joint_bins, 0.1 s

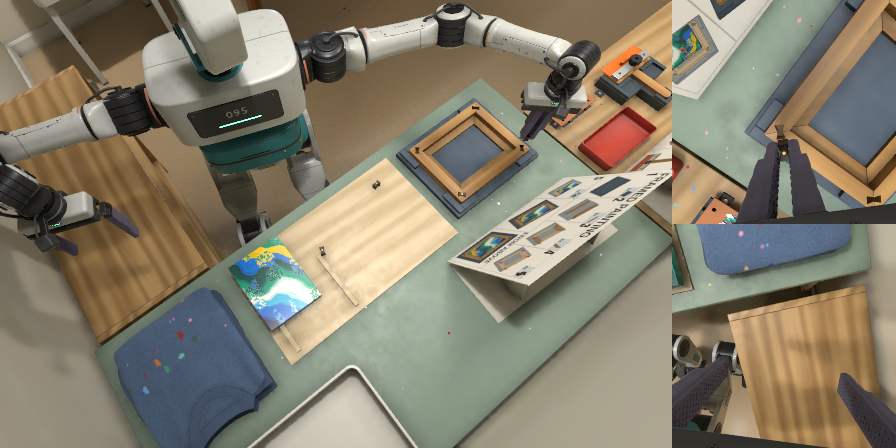R joints 131 81 -98 120 114 -115 44, 310 -370 207, 0 0 -100, 0 -100 0, 128. L joints 87 91 -71 62 -97 104 -54, 305 712 102, -1 -1 -100, -41 -91 1, 12. Torso joints 263. Base. Camera 764 84 1027, -37 6 -93, 29 95 -5

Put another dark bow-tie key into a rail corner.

128 128 128 128 128 128 128 255 128 128 128 128 128 128 128 0 128 128 128 128
